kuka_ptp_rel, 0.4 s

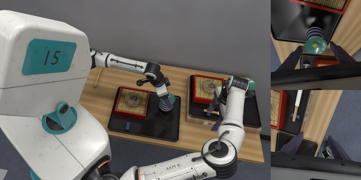R joints 113 36 -122 62 -65 84 -113, 582 -326 1020, 0 0 -100, -73 -68 0, 86. L joints 79 5 -81 72 65 -73 -149, 581 -85 941, 33 -26 -91, 60 80 0, 98. Torso joints 386. Base. Camera -6 -346 1866, 44 37 -82, 68 -73 4

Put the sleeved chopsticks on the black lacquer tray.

R: PTP_REL {A1 -0.01, A2 -0.05, A3 -0.01, A4 0.04, A5 -0.02, A6 -0.03, A7 0.08}
L: PTP_REL {A1 3.08, A2 2.65, A3 1.62, A4 3.97, A5 3.65, A6 -3.82, A7 2.31}
L: GRIP(57.6)
